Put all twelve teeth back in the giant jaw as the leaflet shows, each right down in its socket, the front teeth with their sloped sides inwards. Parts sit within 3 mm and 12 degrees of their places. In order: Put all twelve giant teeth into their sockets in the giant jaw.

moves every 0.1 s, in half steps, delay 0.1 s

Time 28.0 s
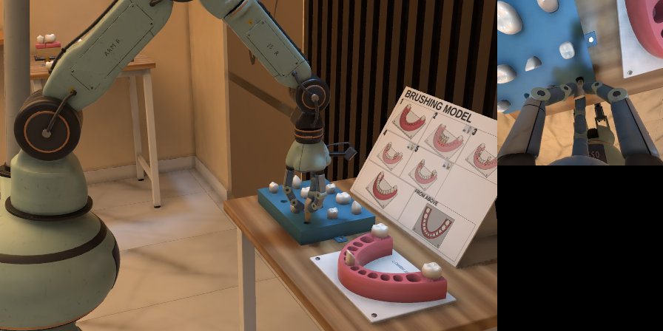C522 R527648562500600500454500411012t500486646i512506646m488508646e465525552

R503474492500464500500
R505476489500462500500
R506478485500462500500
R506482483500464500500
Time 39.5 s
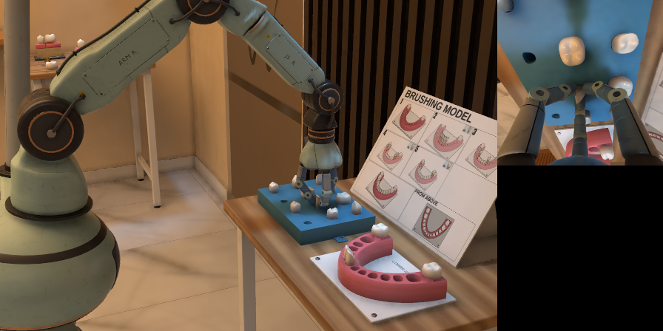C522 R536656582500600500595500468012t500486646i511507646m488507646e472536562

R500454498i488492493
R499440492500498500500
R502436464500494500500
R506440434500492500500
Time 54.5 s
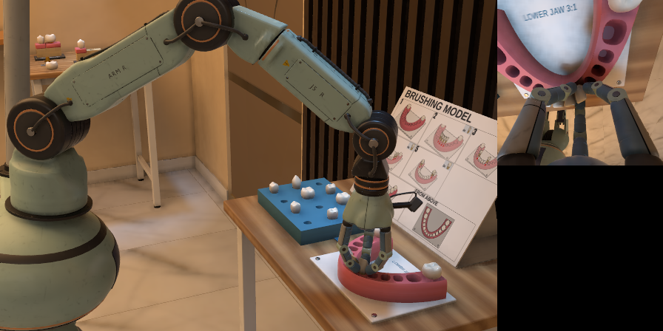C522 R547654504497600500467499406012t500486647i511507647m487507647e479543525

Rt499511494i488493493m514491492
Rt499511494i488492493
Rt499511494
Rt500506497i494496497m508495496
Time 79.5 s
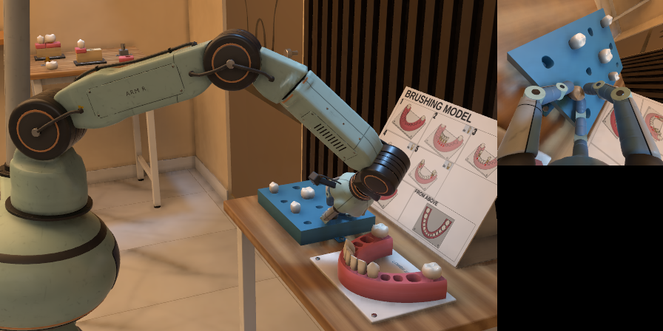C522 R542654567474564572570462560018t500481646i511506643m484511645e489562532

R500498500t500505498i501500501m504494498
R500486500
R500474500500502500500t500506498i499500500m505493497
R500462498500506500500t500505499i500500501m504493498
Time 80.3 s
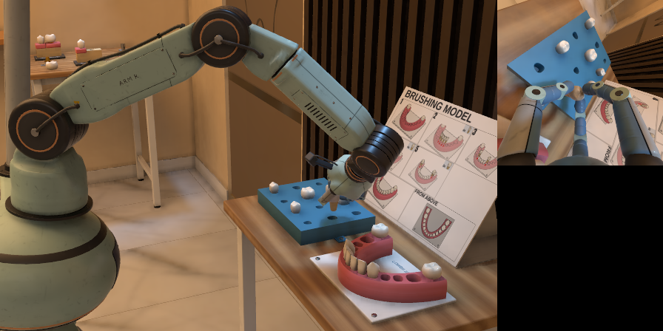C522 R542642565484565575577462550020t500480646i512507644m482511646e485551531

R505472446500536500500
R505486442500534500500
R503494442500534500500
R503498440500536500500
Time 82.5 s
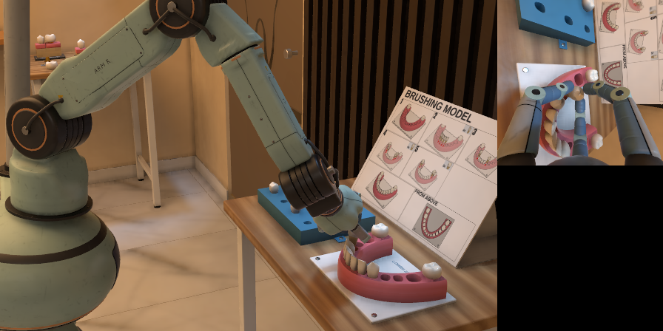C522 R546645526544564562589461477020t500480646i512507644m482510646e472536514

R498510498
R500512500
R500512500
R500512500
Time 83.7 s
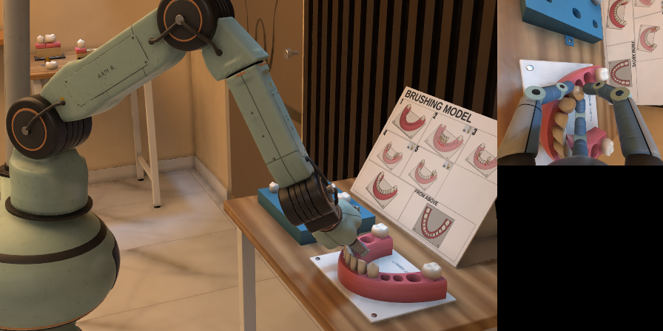C522 R546652526544564563589461476020t500480646i512507644m483511646e475541513

hold
hold
Rt500502499m501497499
R500496502t500499500m500499500
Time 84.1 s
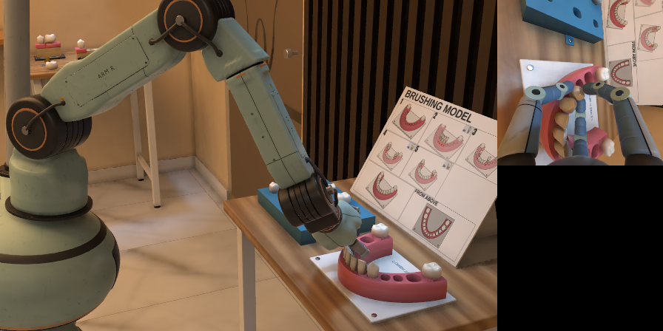C522 R546652526544564563589461476020t500480646i512507644m483511646e475541513

R500484502t500498500i502501500m498501500
R500470504t500496500i504502500m496502500
R500454518500490500500t500496500i505503500m496502500
R501446540500480500500i506503501
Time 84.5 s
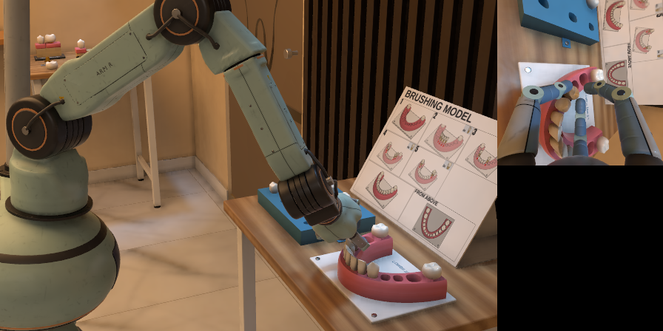C522 R546646528543564564590461479027t500476646i515508644m480512646e473537514

R503458571502472500500t500498500i506504502m498501500
R505478595502464500500i505503502
R504494603502462500500t500499500i504503502m499500500
R503500607502460498500
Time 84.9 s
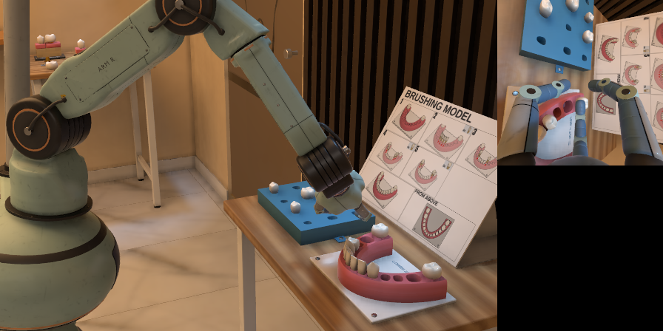C522 R546640547526563573592462501035t500474646i521512646m478513646e474536523

R503500605502462498500
R503500607502462500500
R503500605502462500500
R503502605502462500500
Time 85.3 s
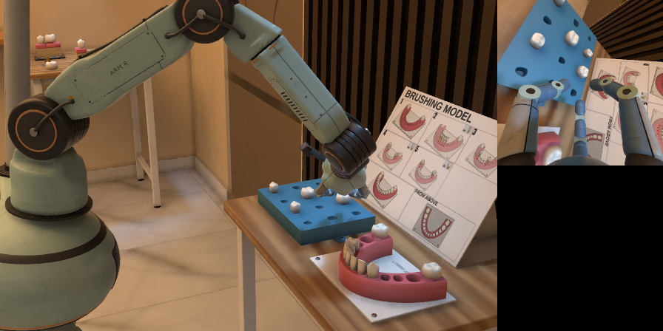C522 R546640571503563578588461528036t500474646i522513646m477513646e480542533

R503500607502462500500
R503502605502464500500
R504508597502466500500
R504512585502470500500
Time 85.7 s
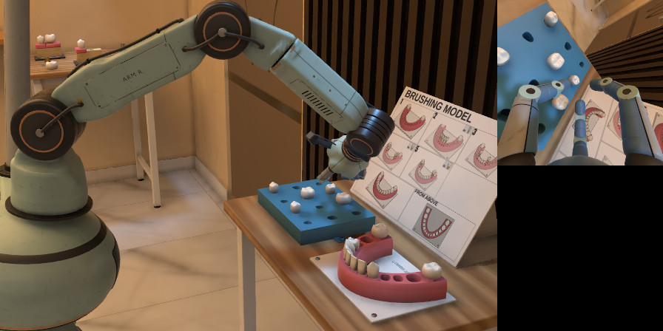C522 R546641594481562576577461551036t500474646i522513646m477513646e486553545

R501518555502480498500
R501520524500490498500
R501514506500496500500
R500506502
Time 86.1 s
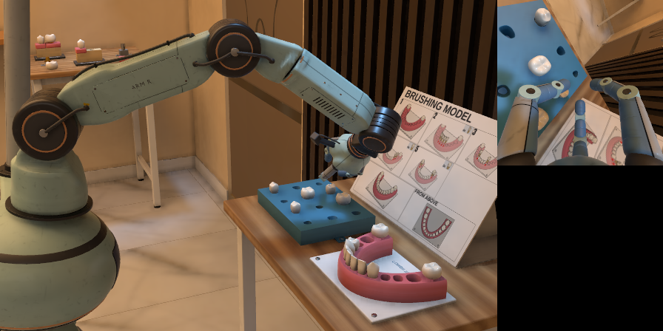C522 R546644601473562574571461559036t500474646i522513646m477513646e489561549

hold
hold
hold
R500508500
R498516500
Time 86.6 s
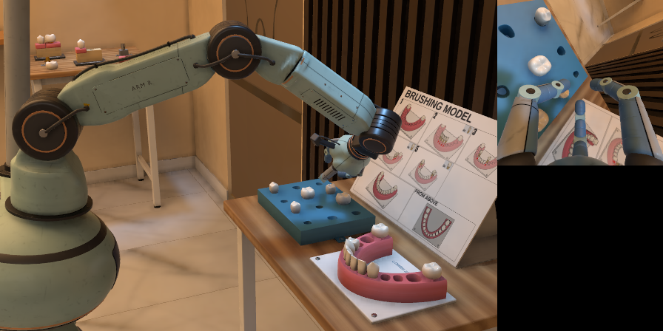C522 R546645601473562574571461559036t500474646i522513646m477513646e489561549

R498524500
R498528500
R500530500
R500526500
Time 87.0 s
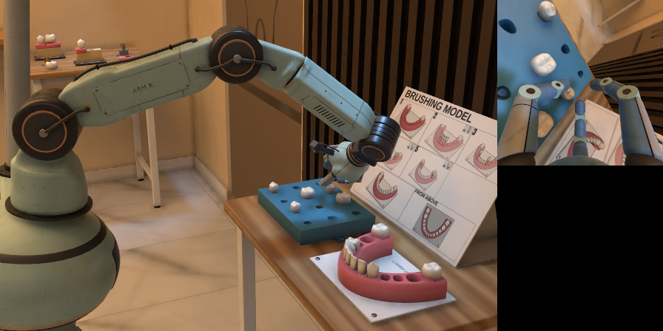C522 R546649601473562574571461559036t500474646i522513646m477513646e490563549

R500518500
R500512500
R500506500
hold
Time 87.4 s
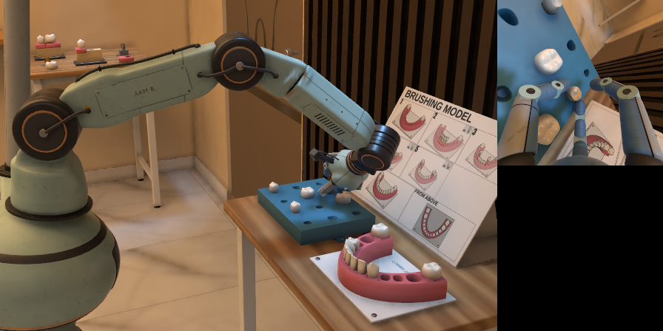C522 R546654601473562574571461559036t500474646i522513646m477513646e491567550

hold
R500502500t500511500i490494500m510494500
hold
Rt500506500i495497500m505497500
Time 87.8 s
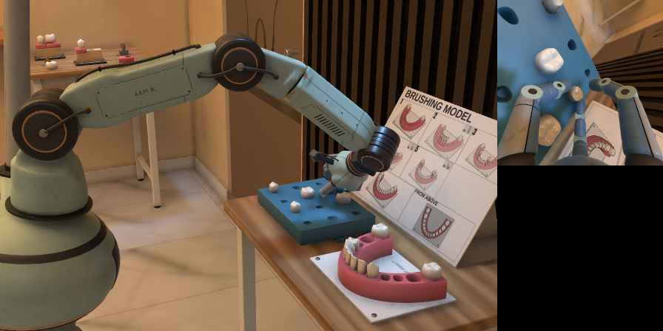C522 R546654601473562574571461559024t500480647i516510647m482511647e491567550

Rt500502498i497498497m504496497
Rt500506496i494496495m509493494
Rt500509495i490494494m512491492
hold
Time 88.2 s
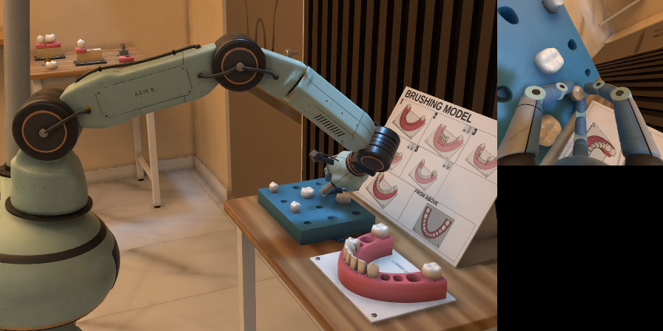C522 R546654601473562574571461559019t500480646i511506643m484511646e491567550

Rt500510496m511490494
R500498500t500509497i498499500m508491496
R500486500t500507498i500500501m506492497
R500472500m506491496
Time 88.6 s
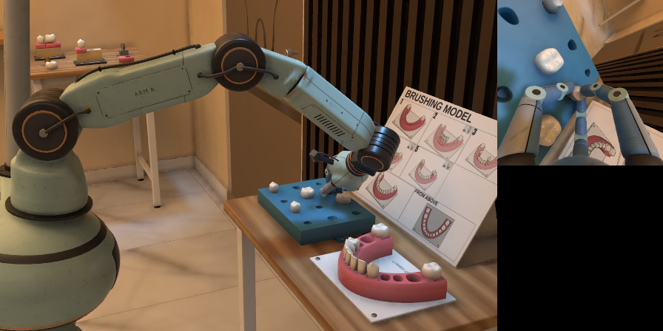C522 R546653601473562574571461558016t500481646i508505643m484511646e490566550

R500458498502506500500t500507497i499500499
R499446492502514500500i499499499
R498442469500524500500
R501446446500532500500
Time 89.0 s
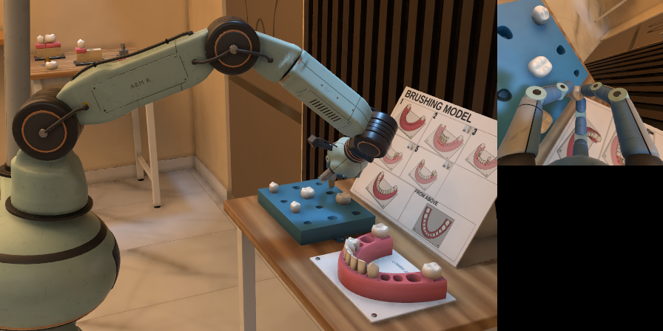C522 R546642598481561577577461550016t500481646i508505643m484511646e486554547

R501466428500534500500
R502484418500534500500
R502494416500534500500m506490496
R502498414500536500500
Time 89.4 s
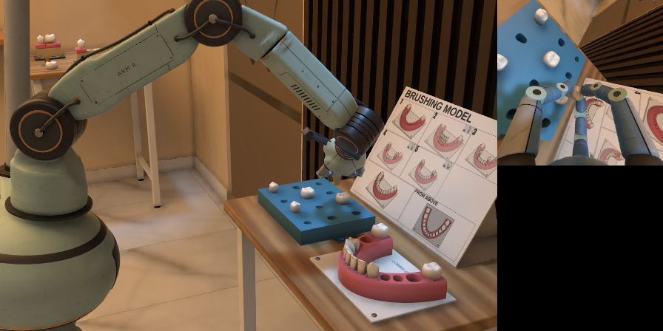C522 R547637584500561579586460531016t500481646i509505643m484511646e481544540

R502500414500536502500
R502502414498536502500
R502502416498536500500
R502500416500536500500t500508496i498499499m507489495
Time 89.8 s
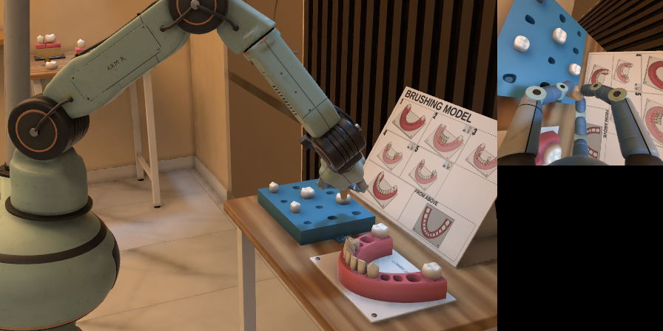C522 R548637562524561575592461503016t500481646i508505643m483510646e475535530

R502500416500536500500
R502500414500536500500
R502502416500536500500t500509496
R504508418498536502500i498499499m508489495
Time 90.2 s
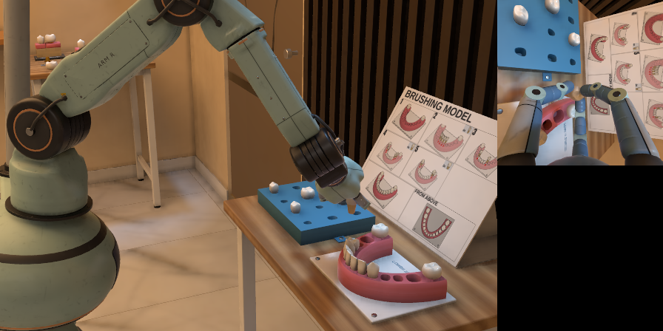C522 R549637543544561566589461477016t500481646i508505643m483510646e471532523

R502518430498532502500
R502528448500526500500t500510496i497498498m509488494
R501530472500516500500m510488493
R501526492t500511495
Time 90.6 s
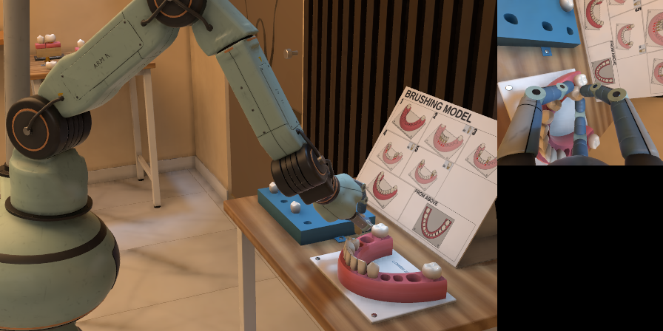C522 R550642531555561557583461461016t500481646i507504642m483510646e471533519

R500516500i497498498m510487493
R500506502
hold
hold
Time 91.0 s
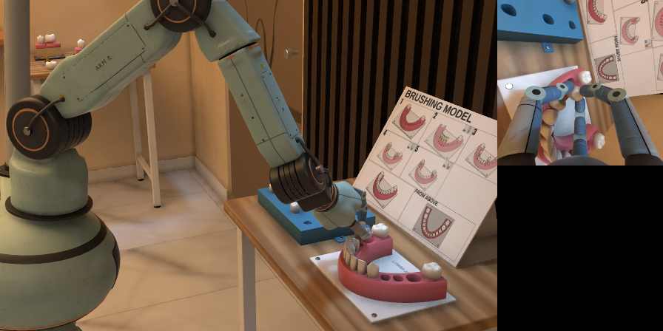C522 R550645531555562556583461460015t500481646i507504642m483510646e472534519

R500500500
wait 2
R500502500i498498499
R500504498500502500500
R498506498
R498506498
R500508498
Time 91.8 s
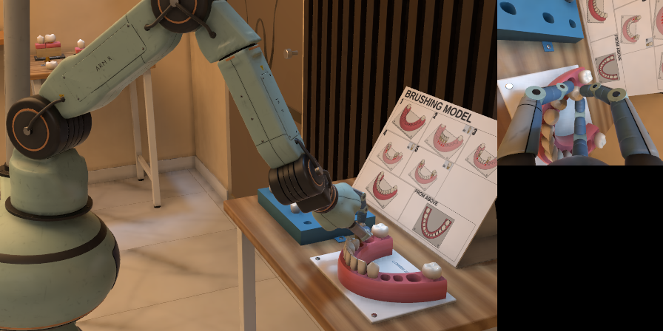C522 R550646530556562556583461460015t500481646i507504642m483509646e472535518

R500510500
R500510500
R500510500
R500512500
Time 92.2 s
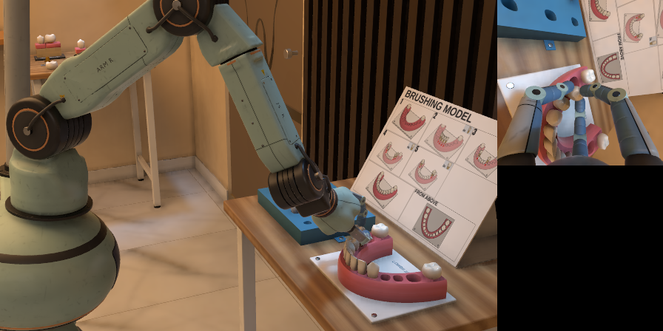C522 R550648530556562556583461460015t500481646i507504642m483509646e473536518

R500512500
R500510500
R500510500
R500512500
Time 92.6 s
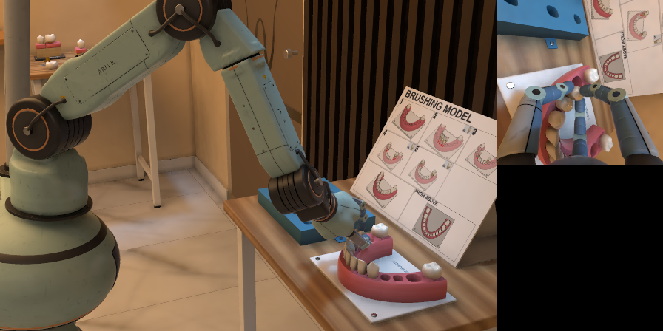C522 R550650530556562556583461460015t500481646i507504642m483509646e474538517

R500512500
R500508500i499498499
hold
hold
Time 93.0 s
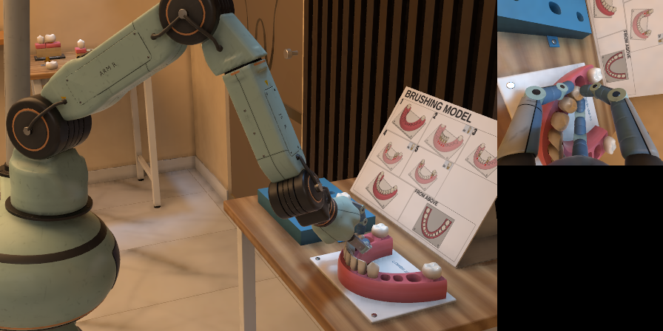C522 R550652530556562556583461460016t500481646i508504642m483510646e475539517

R500502500t500505498i499499499m505493497
R500498500t500499500i499500500m500499500
R500488500t500498500i502501500m498501500
R500474502t500496500i504502500m496502500
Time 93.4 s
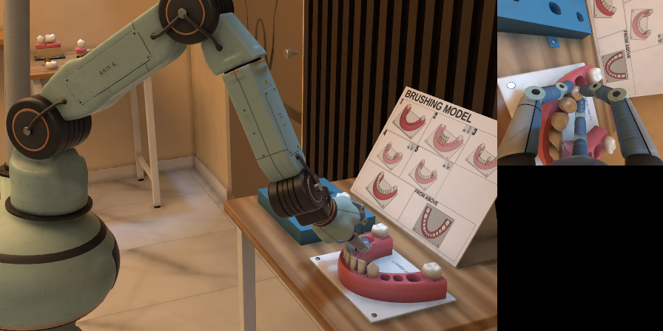C522 R550651530556562556583461460018t500479646i508504642m482511647e474538517

R492452515500504500500t500494500i510506502m495503500
R482442534500508500500i511507503m495503500
R468456561498510500500t500498500i510506503m497501500
R458480583498512500500
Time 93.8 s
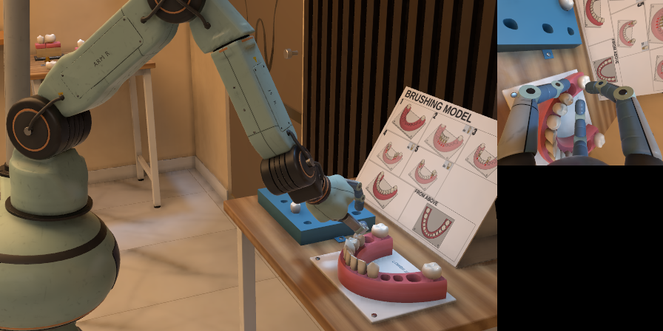C522 R546641537559562552581461456034t500473646i519511645m477513647e468528524

R454492595500514500500i504502502
R452498595500516502500
R452500593500514502500i502501501
R450502595500514502500
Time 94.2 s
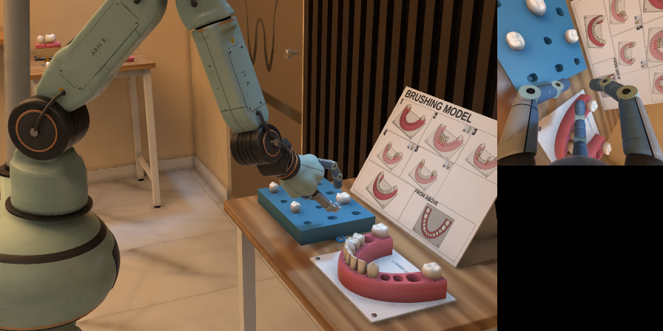C522 R536640558564563545575461447036t500474646i522513647m477513647e462521538

R452502593500514500500
R452500595500514500500
R452500593500514502500
R452500593500516502500
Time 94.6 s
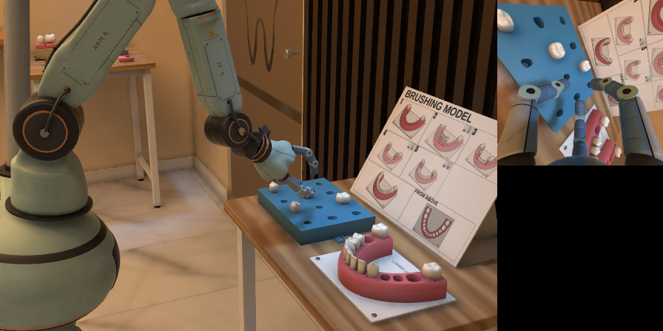C522 R525640579568563537569461439037t500474646i523513647m477513647e456517552

R452500593500516500500
R452500593500514500500
R457506585500514500500
R465512572500512502500
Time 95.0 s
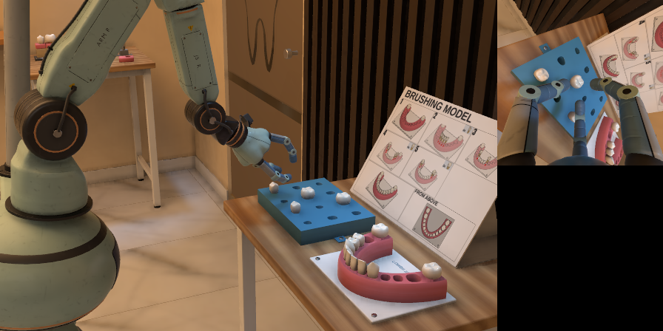C522 R515641599572563529562461432037t500474646i523513647m477513647e450517567

R478518546500508502500
R490518519500504500500
R497514506
R500506502
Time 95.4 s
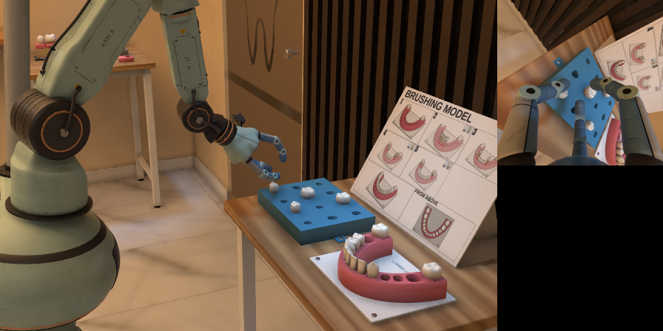C522 R512644605572564526560461430037t500474646i523513647m477513647e450519573

hold
hold
hold
R500508500
R498516500
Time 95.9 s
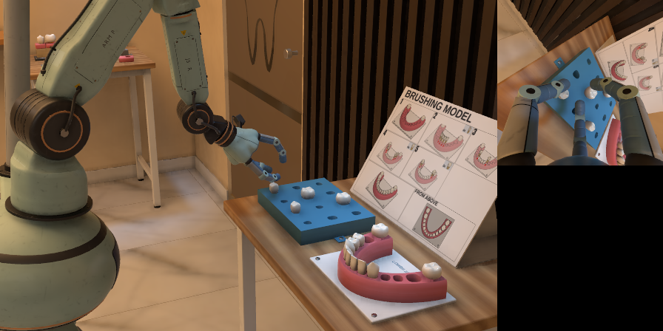C522 R512644605572564526560461430037t500474646i523513647m477513647e450520573

R498524500
R498530500
R500530500
R500528500
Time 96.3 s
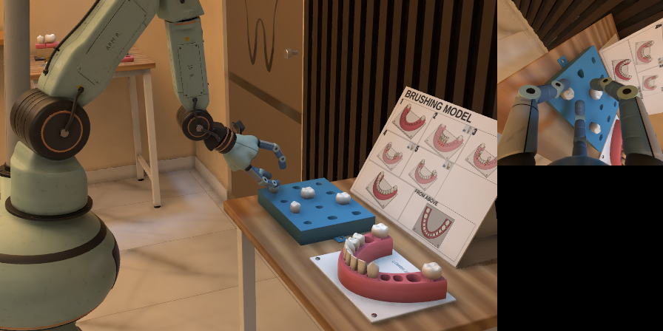C522 R511650605572564526560461430037t500474646i523513647m477513647e455525577

R500520500
R500512500
hold
R500502500
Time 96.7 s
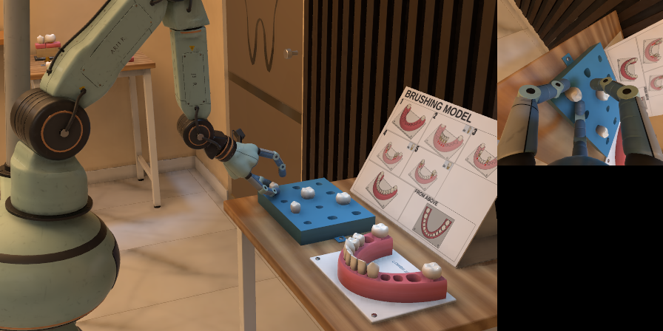C522 R511654605572564526560461430037t500474646i523513647m477513647e457528578

hold
hold
Rt500506500i494497500m505497500
R500502500t500512500i489494500m510494500
Rt500511500m511494500
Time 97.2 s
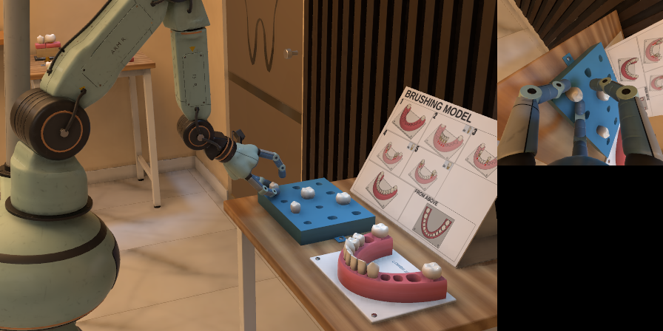C522 R511654605572564526560461430027t500479647i519511647m480511647e457528579

Rt500502499i496498498m504498498
Rt500504496i495497495m508494494
Rt500508494i491495493m513490491
Rt500510495m511491493
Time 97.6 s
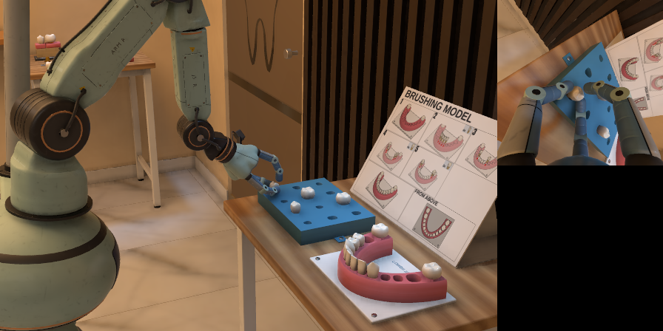C522 R511654605572564526560461430019t500480646i512507644m484511646e457528579

Rt500510496m510490494
R500496500i497498499
R500486500t500507498i501500501m505491497
R500470498
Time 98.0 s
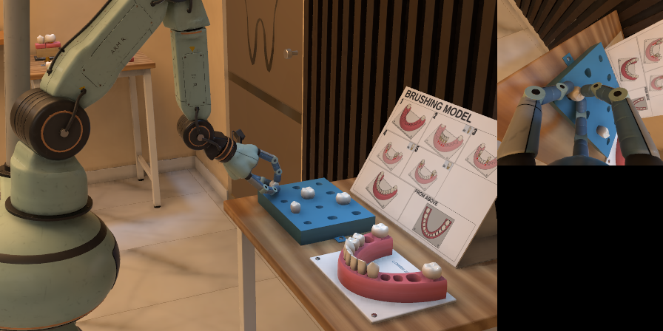C522 R511653605572564526560461430016t500481646i509505642m484511646e456527578

R501450494500504500500
R506436485500508502500i499500500m506491496
R517440458500512502500
R531450427500514500500
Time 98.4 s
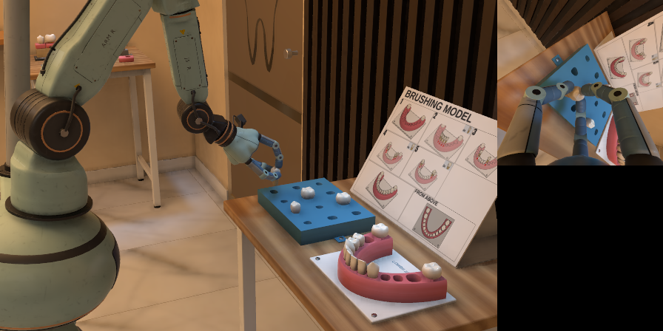C522 R513641601573564522556462427017t500481646i509505643m483511646e448517570

R539472410500516500500i499499499m507490496
R542492404500516500500t500508496i498498498m507489495
R542500400500518500500
R542502400500518500500m508489494
